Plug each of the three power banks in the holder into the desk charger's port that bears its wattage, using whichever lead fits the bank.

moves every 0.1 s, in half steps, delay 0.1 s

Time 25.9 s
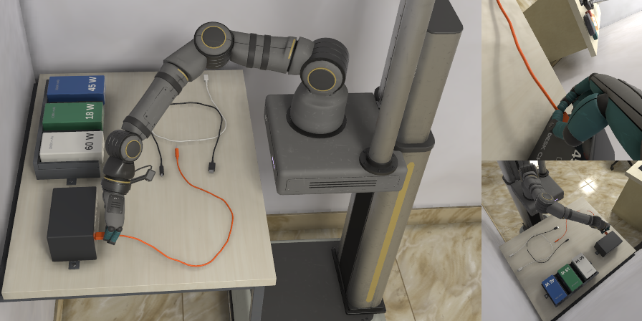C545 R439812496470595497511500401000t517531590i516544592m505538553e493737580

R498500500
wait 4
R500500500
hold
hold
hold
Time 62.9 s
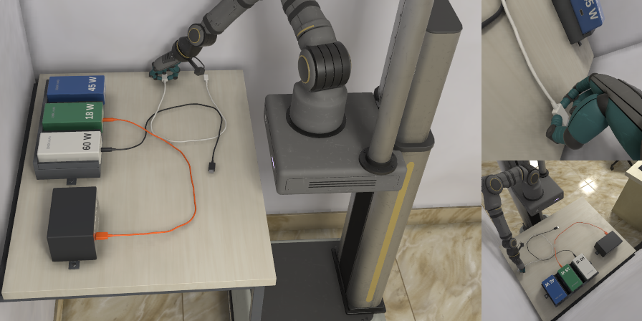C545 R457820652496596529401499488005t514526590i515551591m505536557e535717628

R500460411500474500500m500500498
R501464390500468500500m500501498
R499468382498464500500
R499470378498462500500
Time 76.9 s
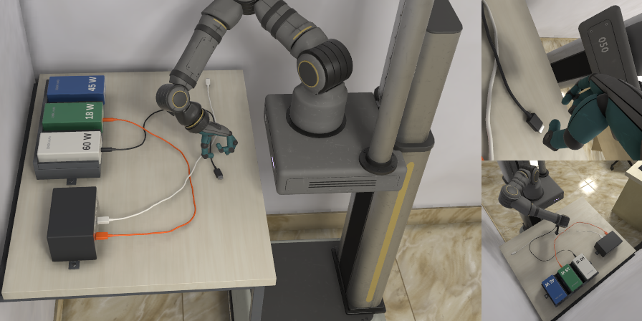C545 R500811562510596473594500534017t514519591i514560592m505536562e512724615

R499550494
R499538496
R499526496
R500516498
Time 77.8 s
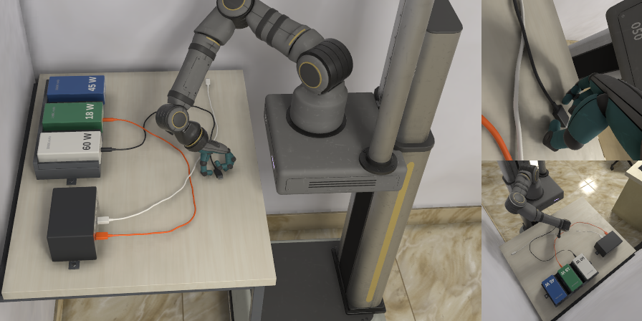C545 R499823560511596473593500537017t514518591i514560591m505536562e507731612

hold
Rt501503500i501495501
R498502498500500502500t501502500i501495501
hold
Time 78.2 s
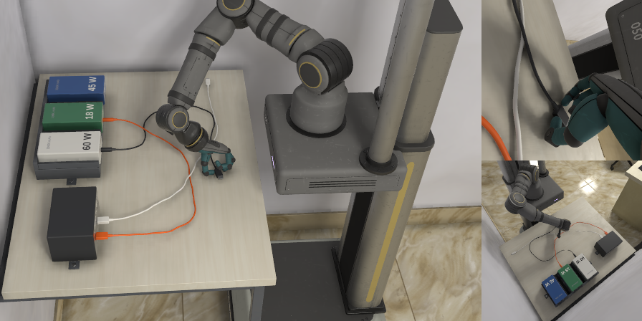C545 R499823560511596473593500537011t514523591i514556591m505536562e507731612

Rt500502500i500495501
Rt500502500i500495501
Rt500503500
Rt500500499i500499499
Rt500504497i501496497m500500498
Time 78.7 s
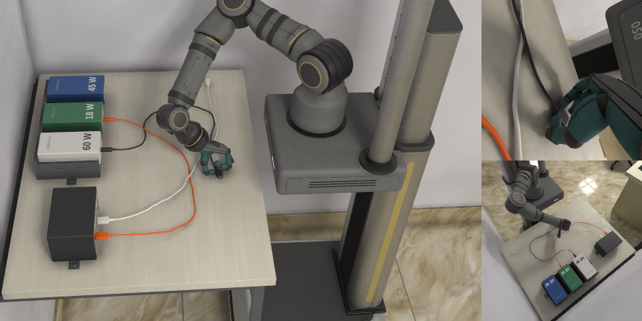C545 R499823560510596473593500537007t515525591i515551592m505536562e507731612

Rt501507496i502493496m500500497
R500500500t501508497i501493497
R500494502t501508497i501492497m500500497
R500486500m500500497e505498507
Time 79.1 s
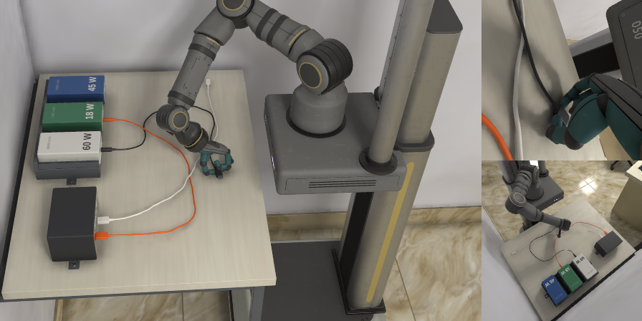C545 R499823560510596473593501537006t515525590i516551590m505536560e507731612

R495472497500504500500t500506498i501494498
R490460492500510500500t500503499i501496499m500500497
R478452481500524498500
R468450469500538498500m500500498
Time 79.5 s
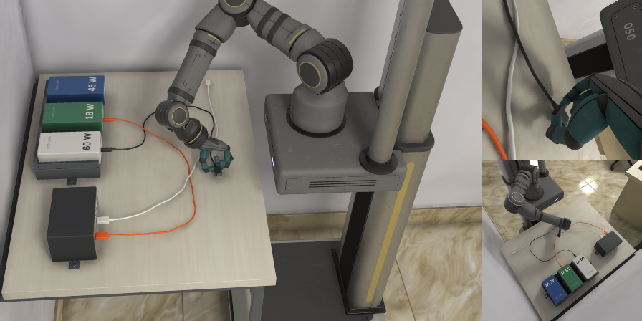C545 R498819560510596473594501535006t515525590i515551591m505537556e508730613

R456452459500552498500m500501498
R451454452500560498500
R446458449500564498500
R446462447500566498500t500504499i500496498
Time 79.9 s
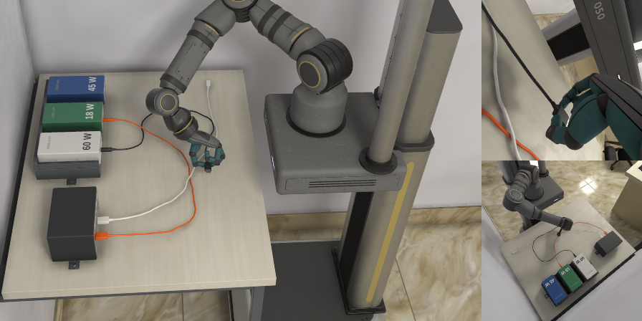C545 R491811553502596471600500508006t515525590i515551592m505537554e509727613

R446470447500566498500t501505498i501495497
R446474445500566498500t501506498i501494497
R444482445500564498500t501507497i501493496m500500499
R444488445498564498500t501508497
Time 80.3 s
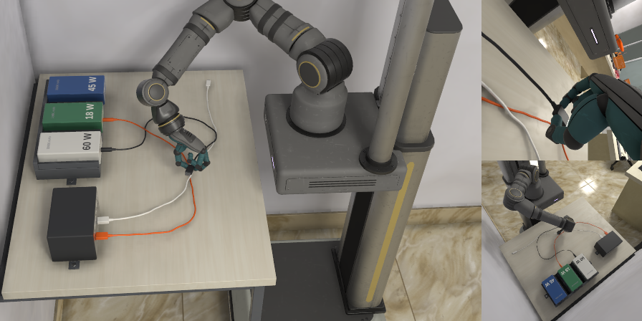C545 R481805543492596473594499467006t515525590i515551591m505538553e509725612

R446496447498564498500t501509496i502492495
R446502447498566500500
R446508447500564500500t501510496i502491496
R446514445498564500500
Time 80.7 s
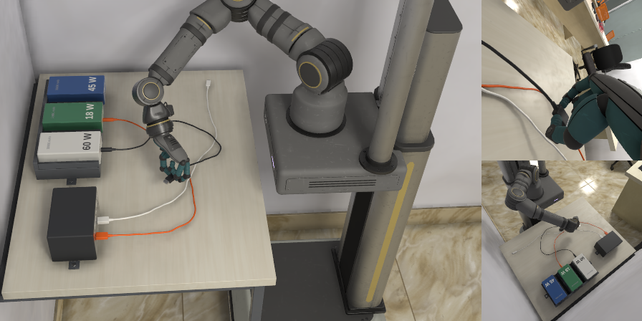C545 R471803534483596477574497433006t515525590i516551591m505538553e507725610

R446520445498564500500
R446526447498566500500
R446528449498562500500
R451528452498558500500
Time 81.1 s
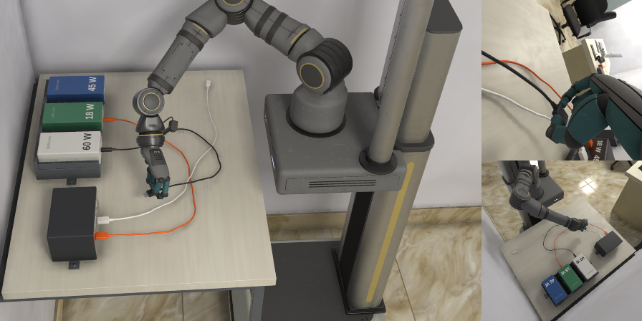C545 R460807524476596485542497409006t515526590i517551592m505538553e504724604

R461524462498546500500
R473518474500532500500
R487510486500516500500
R495504495500506502500t501506497i500493496
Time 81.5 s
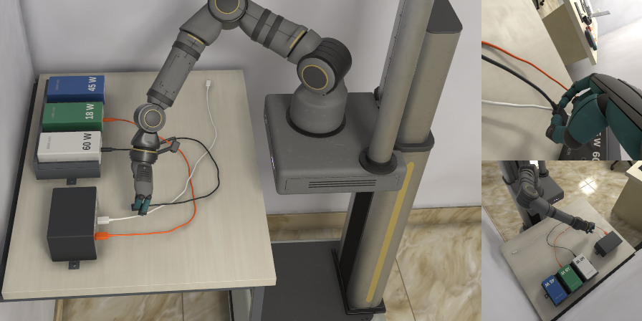C545 R453811517473596492512495401006t515526590i517551592m505538553e500722596

R500500500t501504499i500495498
Ri500495498
hold
Rm500500501
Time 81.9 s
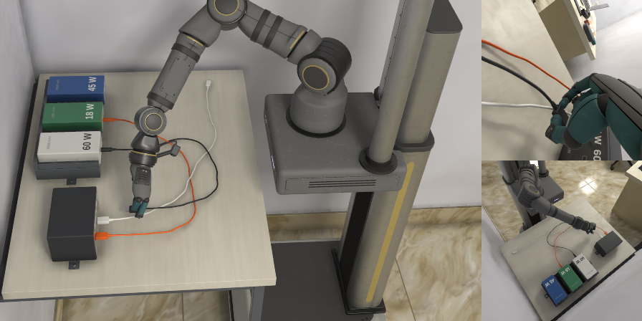C545 R452812516472596493510496401006t515525591i516550592m505538553e500722595

R496500501
R486500502
R470500505
R453498508
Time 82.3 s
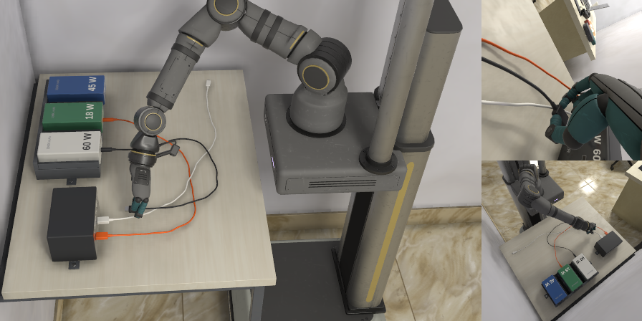C545 R451812517472596493510496401006t515525591i516550592m505538553e500722595

R441498510500502502500
R441498508
R450500505t500506498i500495497
R466500502t501507497i501494496m500500499
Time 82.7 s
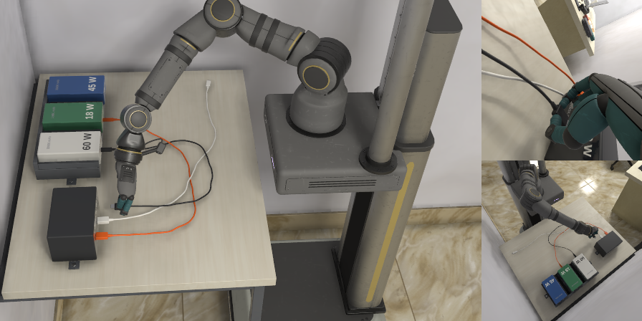C545 R442811518471596494509496400006t515525591i516550592m505538553e498727594

R478500500i501493496
R490498500t501504498i501496498
hold
hold
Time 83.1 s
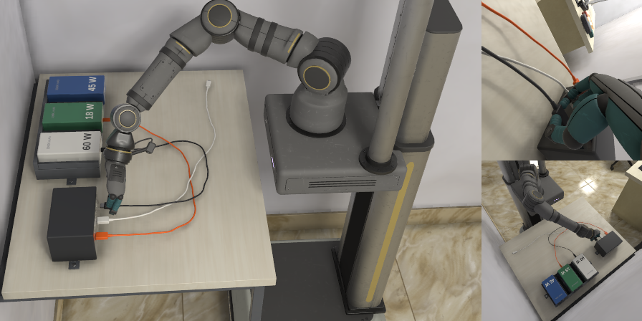C545 R437812518471596494509496400006t516525591i515550591m505538553e497729592

Rm500500501
hold
hold
R496500501498494500500
R494500499498488498500
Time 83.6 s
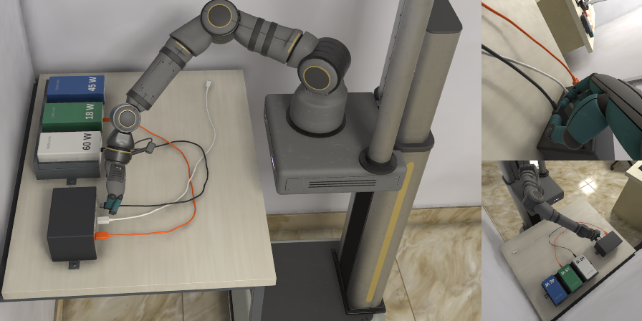C545 R437812518471596494509496400006t516525591i515550591m505538553e497729592

R492500499
R492498499
R492498499
R492498499
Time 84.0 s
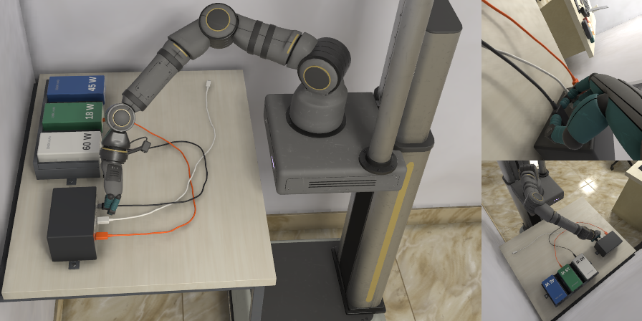C545 R436812518472596491514495401006t516525591i515550591m505538554e496732592

hold
Rt499505499i501495498
Rt499506498i501494497
Rt499507498i501493497m500500499
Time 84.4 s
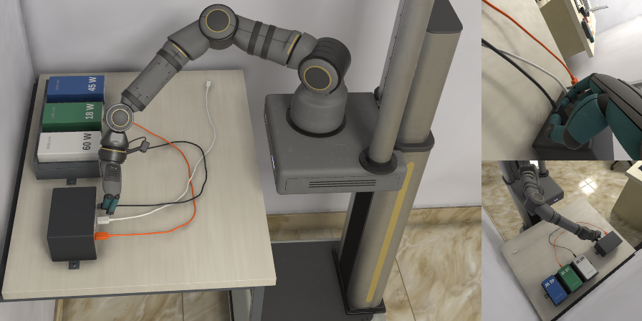C545 R435811518472596491514495401006t516525591i516550591m505538554e496732591

Rt499508497i501493496
R496500503500498500500t499511495i501490494
R496500503500496500500t500517491i503485490
R494500503500492500500t501519490i504484489
R490500502500490500500i504483489
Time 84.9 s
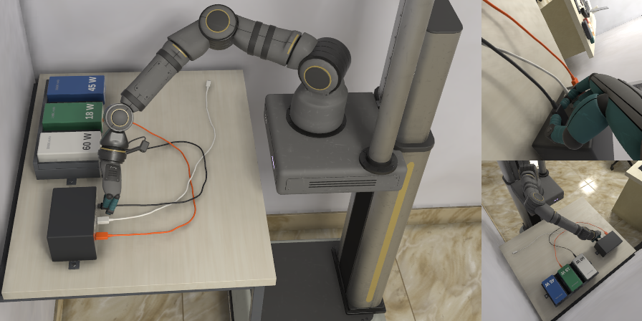C545 R435812518472596491515495401006t516525591i515550591m505538553e496733591

R486500502500490500500
R484498501
R482500501
R480500502
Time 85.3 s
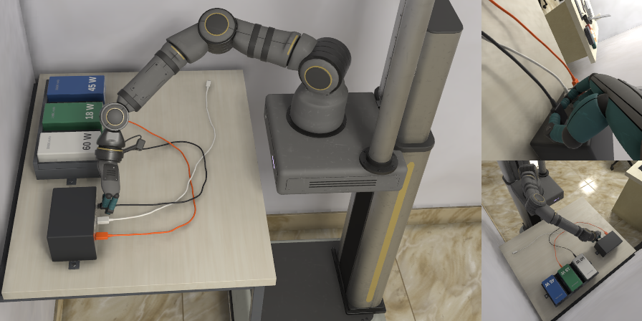C545 R434811518473596489521495402006t518525591i515550591m505538553e495735590

R482500501
hold
R490500502
hold
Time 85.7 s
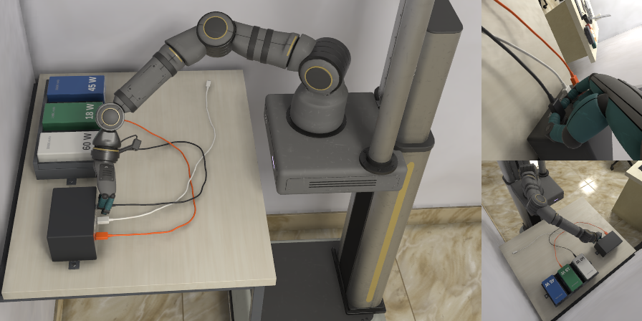C545 R432812518473596489521495402006t518525591i515550591m505538553e495736589

hold
hold
Rt498519490
hold
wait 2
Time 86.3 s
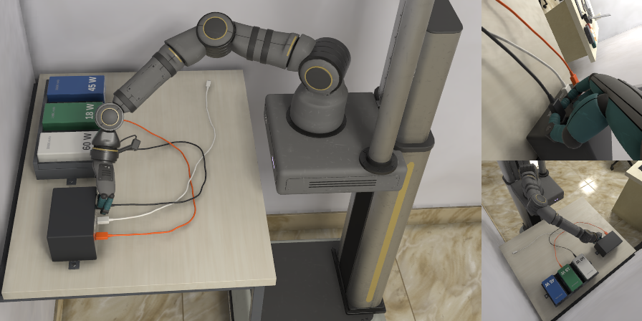C545 R432812518473596490521495402006t517525591i515550591m505538553e495736589

hold
hold
R500500500500504502500t499512494i503488493
R502498500502508502500t500502499i501498499
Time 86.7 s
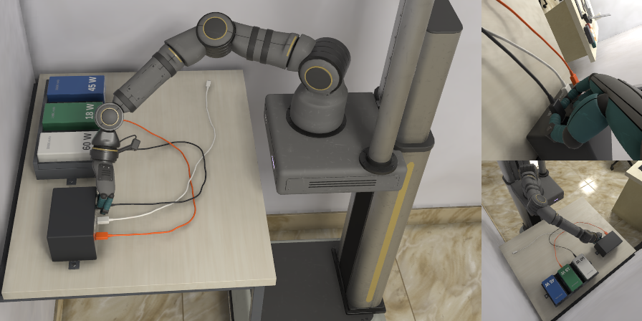C545 R431812518473596489521495402006t517525591i515550592m505538553e495736589

R504500499504510501500t500499500i499501500
R508500499504510499500t500498500i495502500
R514500500504510501500t500498500i498503500
R523500502504512501500t500497500i499503500
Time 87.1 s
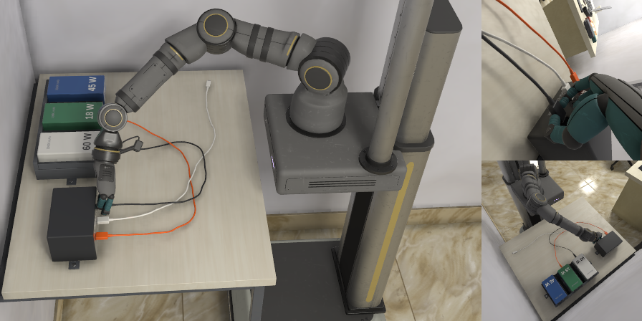C545 R432812518472596493516497401008t517524591i516551592m505538553e495734589

R531500505504510501500
R531500505t500499500
R523502504t500501500i499501500
R511500502t499502500i499501500m500499504
